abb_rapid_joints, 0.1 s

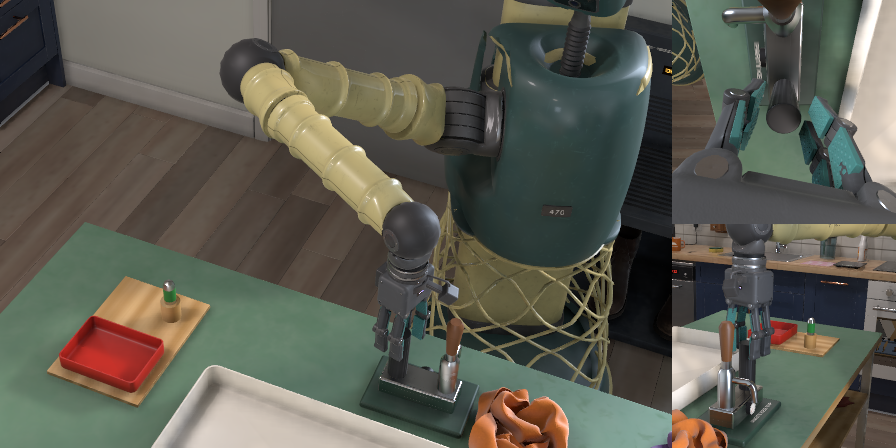R joints 140 51 51 103 119 87 166, 698 -324 1000, 0 0 -100, 81 -58 0, 50. Torso joints 440. Camera 1939 -402 2323, -75 -2 -66, -6 100 4
MoveAbsJ [140.1,51.3,50.6,102.9,118.9,86.9,165.9], vmax, fine, tool0;
g_MoveTo 50.4;
Set_torso [439.9];

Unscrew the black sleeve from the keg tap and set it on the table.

MoveAbsJ [140.0,51.5,50.4,103.2,118.6,86.4,165.9], vmax, fine, tool0;
